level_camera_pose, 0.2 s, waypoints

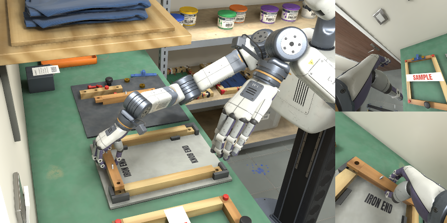R -151 878 990, 3 100 -5, -94 1 -35, 25, tips 16 27 124, 24 67 125, 6 67 125, -10 43 56, -22 42 51. L 168 512 672, 0 100 0, 72 0 70, 96, tips 15 12 123, 21 -106 124, 4 -106 125, -13 -107 122, -28 -104 102. Base. Camera 924, 3 56 83, 100 -5 0
R462719497503600495406501465025t500500500i500500500m500500500r500500500l500500500 L542628418500600500572500570096t500500500i500500500m500500500r500500500l500500500 B500500500

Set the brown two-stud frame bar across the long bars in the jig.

R462720498502600497406501465010t502521493i499489497m500491497r500499500
